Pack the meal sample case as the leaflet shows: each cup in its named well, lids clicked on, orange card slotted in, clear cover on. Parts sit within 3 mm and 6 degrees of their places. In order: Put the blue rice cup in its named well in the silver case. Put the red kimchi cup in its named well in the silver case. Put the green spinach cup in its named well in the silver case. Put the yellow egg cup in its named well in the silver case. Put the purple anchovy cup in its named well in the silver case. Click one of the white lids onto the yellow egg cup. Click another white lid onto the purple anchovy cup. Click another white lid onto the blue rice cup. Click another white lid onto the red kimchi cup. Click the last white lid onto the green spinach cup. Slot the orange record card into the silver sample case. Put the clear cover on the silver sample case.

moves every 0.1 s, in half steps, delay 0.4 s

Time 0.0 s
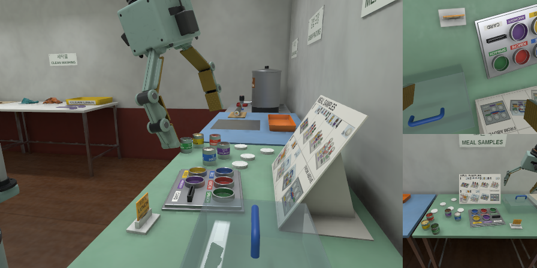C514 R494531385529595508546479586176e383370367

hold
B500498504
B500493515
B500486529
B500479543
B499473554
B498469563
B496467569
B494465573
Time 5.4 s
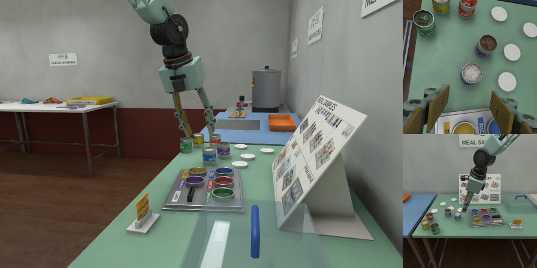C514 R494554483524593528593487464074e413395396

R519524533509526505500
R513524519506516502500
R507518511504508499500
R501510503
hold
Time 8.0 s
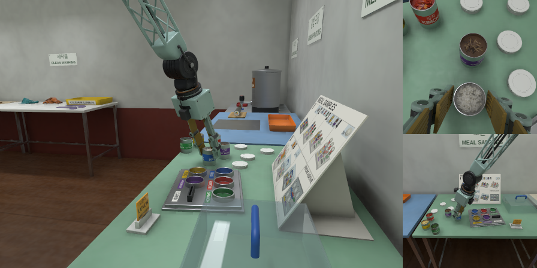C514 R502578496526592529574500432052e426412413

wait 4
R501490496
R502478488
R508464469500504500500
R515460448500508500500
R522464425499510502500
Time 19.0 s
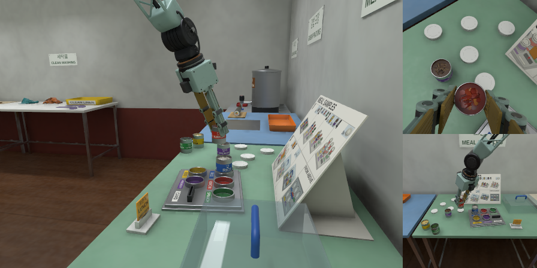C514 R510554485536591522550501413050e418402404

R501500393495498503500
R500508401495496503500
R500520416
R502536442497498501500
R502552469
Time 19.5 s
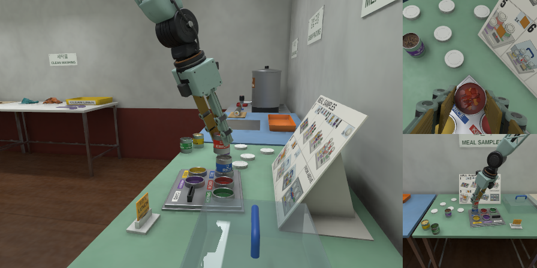C514 R510554458535591523553501415050e417393386

R501550490
R499534497
R499514497
hold
hold
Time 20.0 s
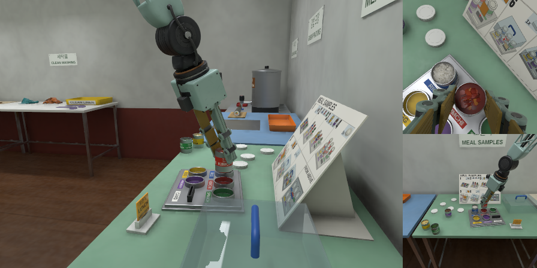C514 R511563438533592523556501417050e421392378

hold
R499502502
R499506502
R500512500
R500518500
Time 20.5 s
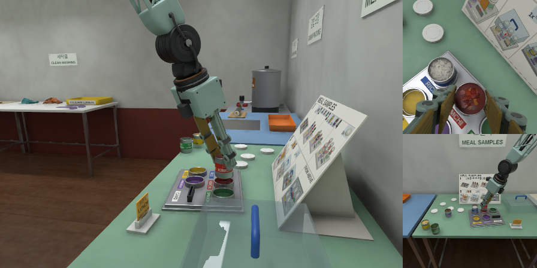C514 R511566438533592522555500417050e423394380

R500524500
R500526500
R500522500
R498514499
hold
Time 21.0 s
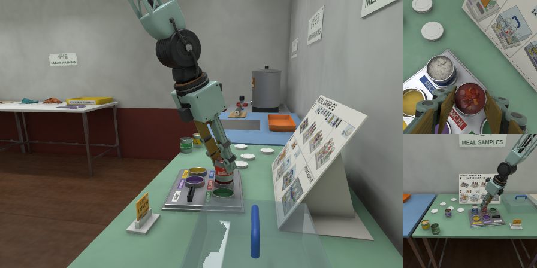C514 R511569438533592522555500417050e425395381

hold
hold
R500502500500500500511
hold
hold
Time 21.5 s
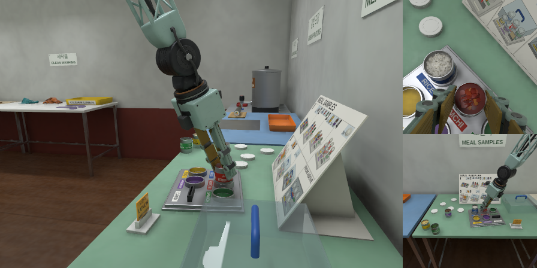C514 R511574438533592522555500417050e428398383

hold
R500498500
R500486500
R500472500
R499450502
R498434506
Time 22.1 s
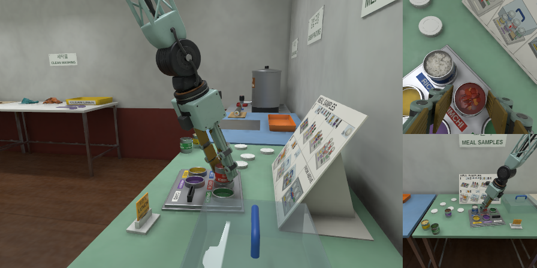C514 R511574438533592522555500417061e428398383

R493436521500498500500
R486452542500494500512
R480478567497492501500
R473492584497490501500
R469504595499488502500
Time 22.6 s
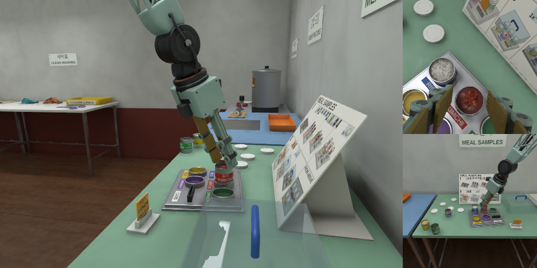C514 R510564439534591522555500417061e422393380

R469504597502488501500
R467504596502486501500
R467506596501486503500
R466506598501488503500
R468506599502488501500
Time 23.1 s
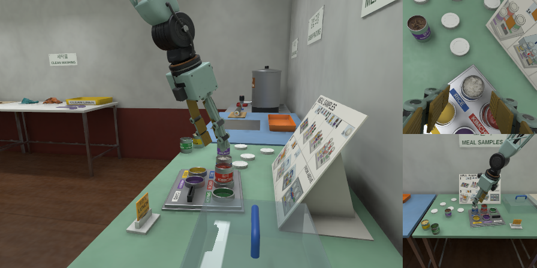C514 R504557457531592523562499421073e416393386

R467506596502486501500
R467504596504486501500
R468506599504486501500
R469504597504488501500
R467506596501488503500
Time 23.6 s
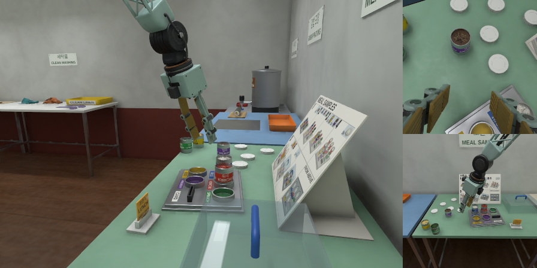C514 R495559484528593525570498429073e414398400

R469506597502486501500
R469506597504486501500
R470506593504488501500
R474510582504488501500
R478516567504490501500
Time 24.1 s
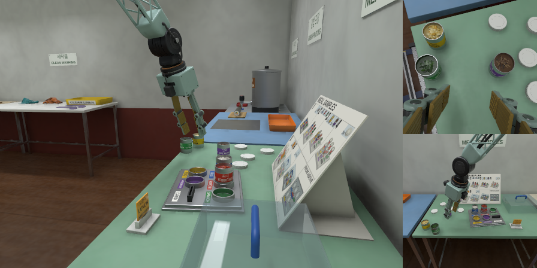C514 R486560510523593527578498437073e412405415

R486518542
R493516521
R498510506504498499500
hold
hold
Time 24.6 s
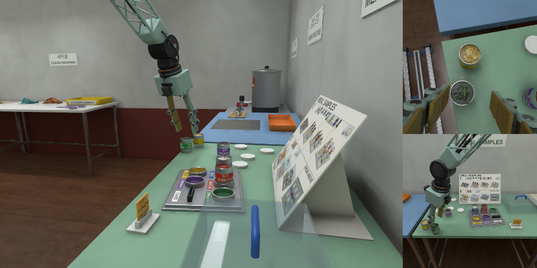C514 R478563533519594528584499446073e411415428

hold
hold
hold
R500506500
R500516500
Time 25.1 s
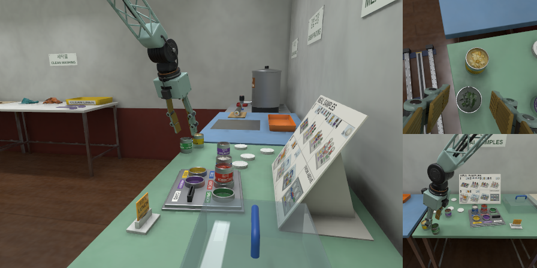C514 R477565536519593530585500447073e411416429

R500530500
R500542500
R502546501
R500544500
R500530500
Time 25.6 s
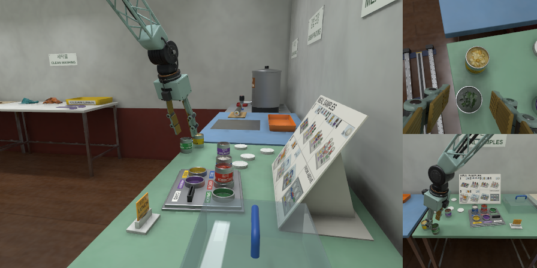C514 R477567536519593530585500447073e411417430

R500514500
hold
hold
hold
R500502500500500500460
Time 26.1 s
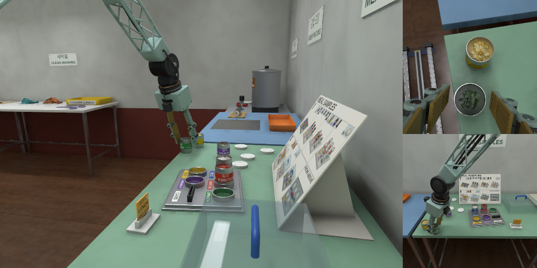C514 R478577536519593531585500447073e414422434

R500502500500500500460
R500500500500500500460
R500498500500500500460
R500500500500500500460
R500500500500500500490
R500500500500500500490
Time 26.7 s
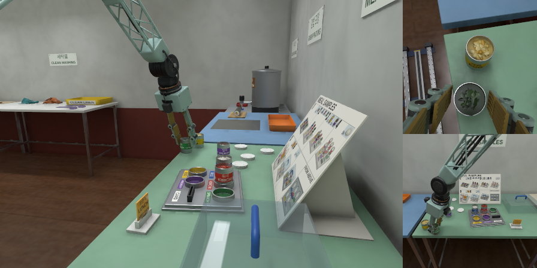C514 R478578536519593531585500447064e414422434

R500500500500500500490
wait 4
R501488496
R502476488500502500500
R507464466500504500500
R514462444499506502500
R521466421499510502500
R526472407497512501500
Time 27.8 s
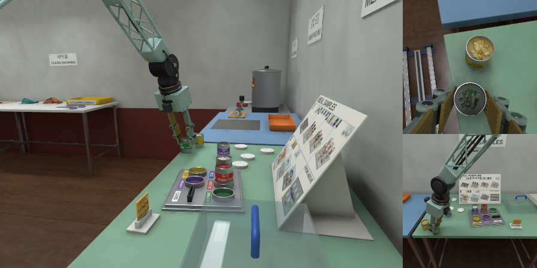C514 R478577536519593531585500447050e414421434

R526476401497512501500
R526476399497514501500
R526476399496514501500
R526476399496514501500
R526476401496514501500
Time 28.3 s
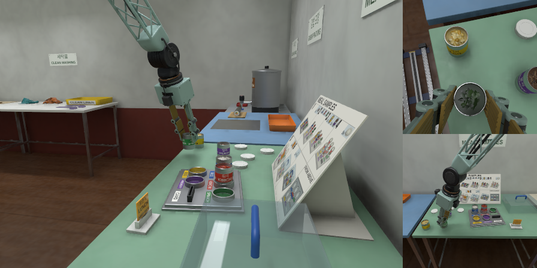C514 R481569522521593530581501442050e413411422

R526476399496512501500
R526478399496512501500
R526478399496514501500
R526476401496514501500
R526476399496514501500
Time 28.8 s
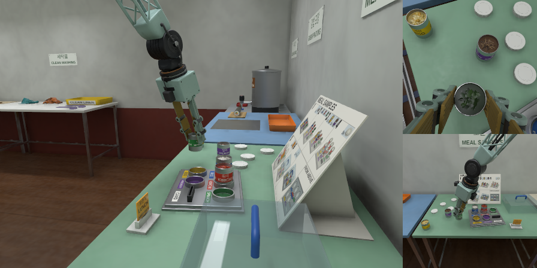C514 R489562491525593528573501432050e414400405

R526478399498514499500
R526480399498514499500
R527484397496514499500
R527492397496514501500
R527500397496514501500
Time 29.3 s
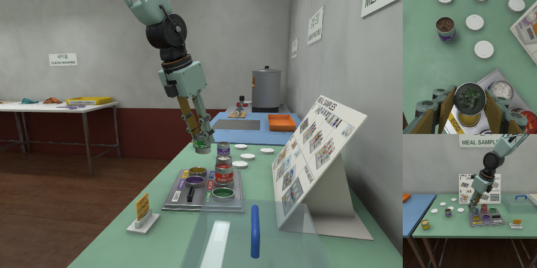C514 R497556464527593524564501424050e413392389

R529506398496514501500
R525514409496512501500
R521524423496510499500
R515542448496508499500
R509552473
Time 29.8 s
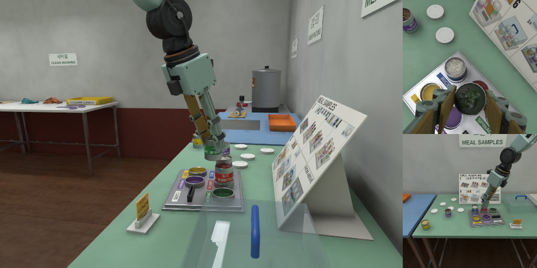C514 R503553439530593521556501417050e412387374

R503548490
R501534496
R500516500
hold
hold
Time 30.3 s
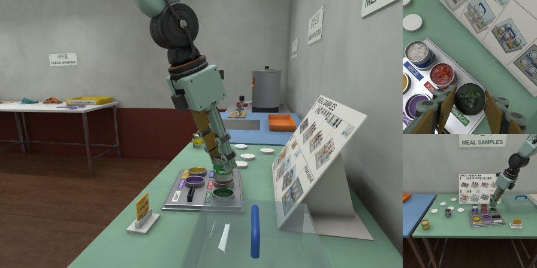C514 R509562419531593518548500412050e419389370

hold
R500502500
R500506500
R500512500502500501500
R498518499
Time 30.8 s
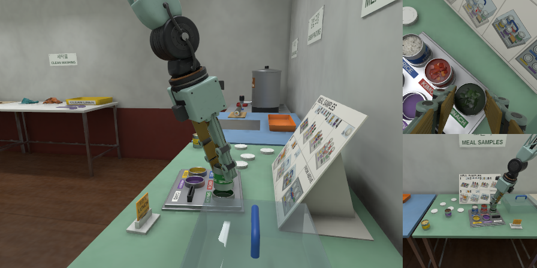C514 R509566419532593517548500412050e422391371

R498522499
R499526502
R500522500
R500514500
R498504499
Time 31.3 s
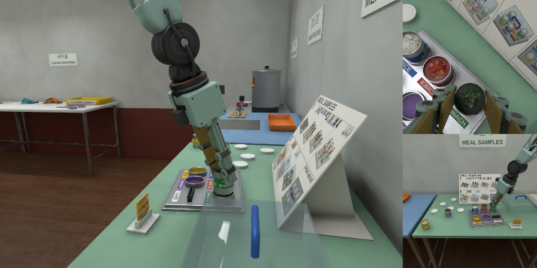C514 R509570418531593518548500412050e424392372

hold
hold
R500502500500500500511
hold
hold
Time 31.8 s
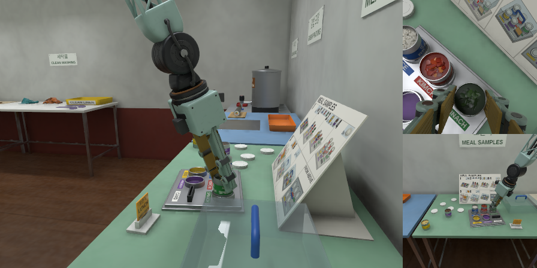C514 R509574419532593518548500412050e428394374

hold
R500492500
R500478500
R499456502
R501434504
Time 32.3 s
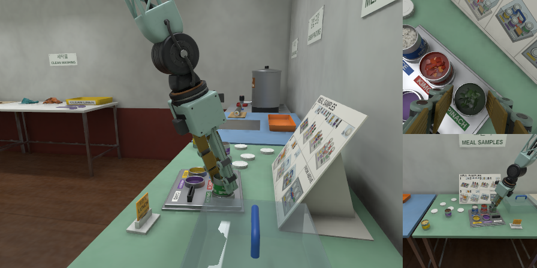C514 R509574419532593518548500412061e428395374

R498432518499498502500
R495444542500496500500
R492470569500492500512
R488490591500490500500
R490502604500490500500
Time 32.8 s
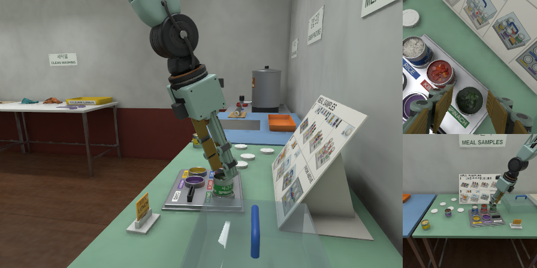C514 R509565419532593518548500412061e421390371

R487504611503488499500
R486504609504488499500
R485506606504488499500
R486504609504486499500
R486504609504486499500
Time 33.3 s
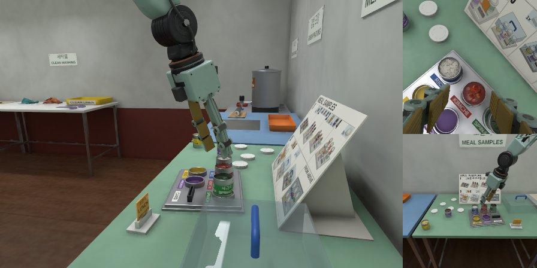C514 R506557442530593519555499416073e416390378

R486506609504488499500
R485504611505488497500
R486504609505486497500
R486504607504486499500
R486504609504488499500
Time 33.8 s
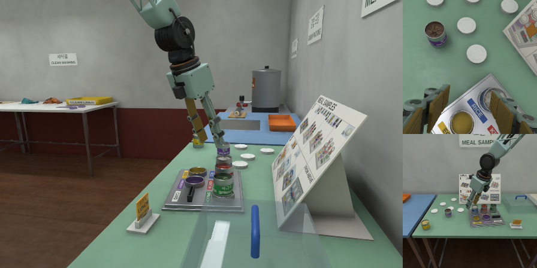C514 R502558471528593522564499423073e417396393

R486506609504488499500
R486504609505488497500
R486504607507486498500
R486504607506486500500
R488506608504488499500
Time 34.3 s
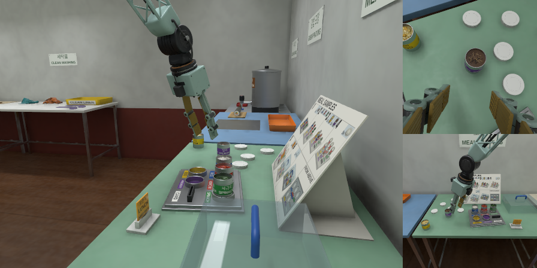C514 R498559501526593526572499430073e417404408

R486506607505488497500
R486504609505488497500
R488508601507488498500
R490514589506490500500
R494516565505492497500
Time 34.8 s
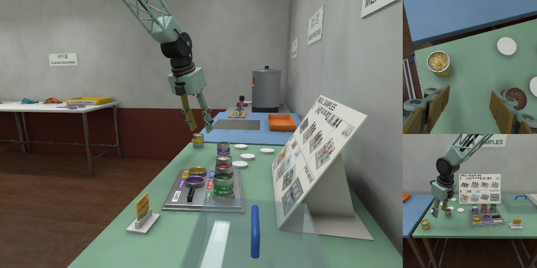C514 R494560527523593529578499438073e417415424

R496518539505494497500
R497514516
hold
hold
R503500499
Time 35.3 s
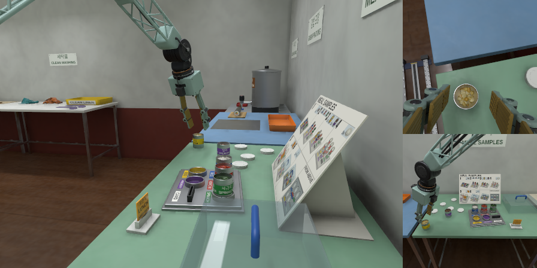C514 R491563553521592531584499446073e417428438

hold
R500504500
R500508500
R500522500
R500536500
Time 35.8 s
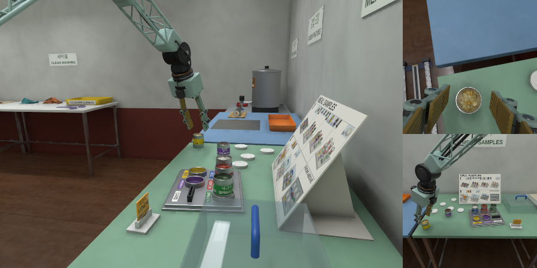C514 R491565554521592534585500447073e418429439

R500546500
R500546500
R500536500
R500522500
R500510500
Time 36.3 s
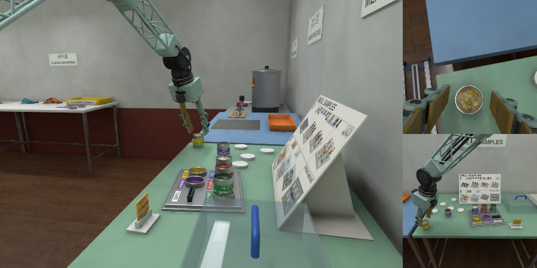C514 R491571554521592534585500447073e419431440

R500504500
hold
R500500500500500500460
R500502500500500500460
R500500500500500500460
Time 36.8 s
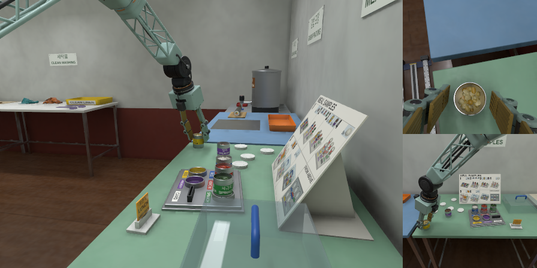C514 R491578554521592534585500447073e420434442

R500500500500500500460
R500500500500500500460
R500500500500500500490
R500500500500500500490
R500500500500500500490
hold
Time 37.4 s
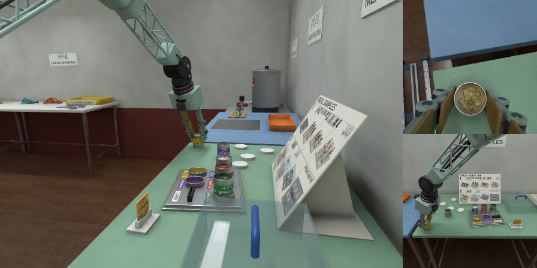C514 R491578554522592534585500447051e420434442

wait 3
R499490496
R499480489
R499470470500502500500
R500468448499504502500
R500472422499506502500
R500482408499508502500
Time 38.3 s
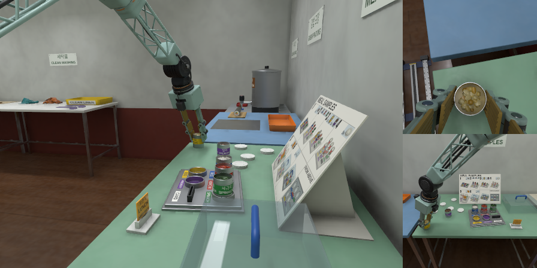C514 R491577553522592534585500447050e420434442

R498488401497508501500
R499488399495508503500
R499488399495510503500
R499490399495510503500
R498490401495508503500
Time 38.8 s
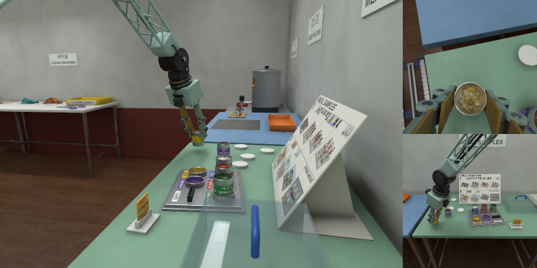C514 R491570535524591535582501442050e418422431

R499490399495508503500
R501490399495510503500
R501488399496510501500
R499490399496508501500
R499490399497508501500
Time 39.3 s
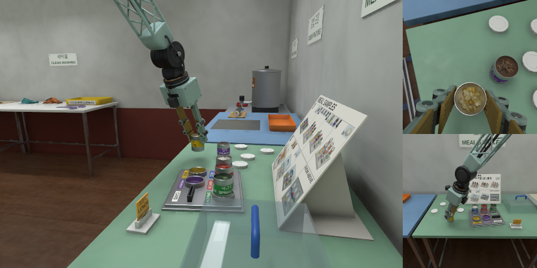C514 R491567507526591532577501436050e416408416

R501490399497510503500
R500490401495510503500
R500496414495508503500
R500506429496506501500
R501512456
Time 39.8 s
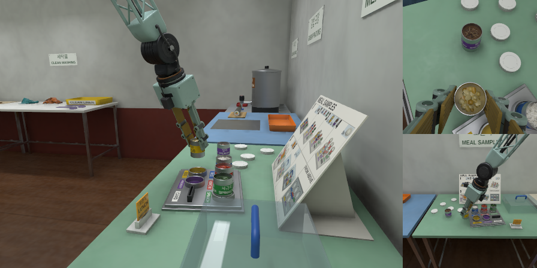C514 R491565479529591530571501430050e414398400

R502512480497502501500
R502510492
hold
hold
hold
